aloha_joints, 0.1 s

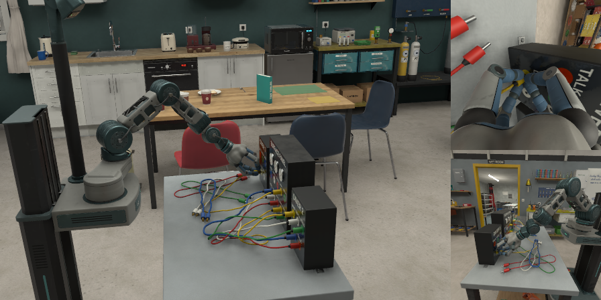R joints -79 52 51 95 21 -11 68, 673 319 76, 76 -2 -65, 45 -71 54, 7, tips 0 -18 156, 8 0 152, 0 8 152, -22 0 158. Torso joints 589. Base. Camera 348 -1524 862, 9 93 -35, 99 -11 -3
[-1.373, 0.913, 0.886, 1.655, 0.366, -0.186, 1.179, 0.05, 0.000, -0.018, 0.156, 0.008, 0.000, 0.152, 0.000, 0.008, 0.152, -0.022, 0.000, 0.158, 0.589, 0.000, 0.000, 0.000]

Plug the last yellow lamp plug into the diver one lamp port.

[-1.370, 0.921, 0.879, 1.669, 0.347, -0.203, 1.171, 0.00, 0.000, -0.019, 0.156, 0.009, 0.000, 0.152, 0.000, 0.009, 0.152, -0.023, 0.000, 0.158, 0.589, 0.000, 0.000, 0.000]
